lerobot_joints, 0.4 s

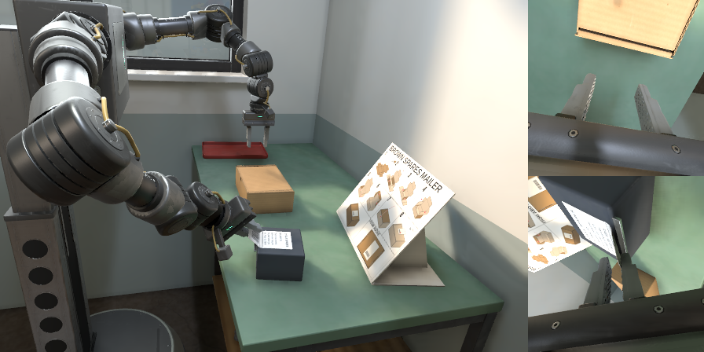R joints 38 78 -93 123 15 -19 0, 435 -341 949, 70 42 -58, -68 17 -71, 14. L joints 102 16 -126 89 -57 12 -109, 566 178 997, 0 0 -100, -100 3 0, 50. Torso joints 855. Base. Camera 244 -1074 1407, 25 89 -38, 97 -25 6
{"right_j1.pos": 38.3, "right_j2.pos": 78.1, "right_j3.pos": -93.0, "right_j4.pos": 123.2, "right_j5.pos": 14.9, "right_j6.pos": -19.2, "right_j7.pos": -0.4, "right_grip.pos": 12, "left_j1.pos": 101.8, "left_j2.pos": 16.4, "left_j3.pos": -126.3, "left_j4.pos": 88.7, "left_j5.pos": -57.2, "left_j6.pos": 11.8, "left_j7.pos": -109.4, "left_grip.pos": 46, "t1.pos": 855.0, "forward.pos": 0.0, "left.pos": 0.0, "turn_left.pos": 0.0}

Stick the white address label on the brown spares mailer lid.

{"right_j1.pos": 38.1, "right_j2.pos": 78.2, "right_j3.pos": -93.0, "right_j4.pos": 123.4, "right_j5.pos": 15.2, "right_j6.pos": -19.2, "right_j7.pos": -0.6, "right_grip.pos": 0, "left_j1.pos": 101.8, "left_j2.pos": 16.4, "left_j3.pos": -126.3, "left_j4.pos": 88.8, "left_j5.pos": -57.2, "left_j6.pos": 11.8, "left_j7.pos": -109.4, "left_grip.pos": 46, "t1.pos": 855.0, "forward.pos": -0.1, "left.pos": 0.0, "turn_left.pos": 0.0}
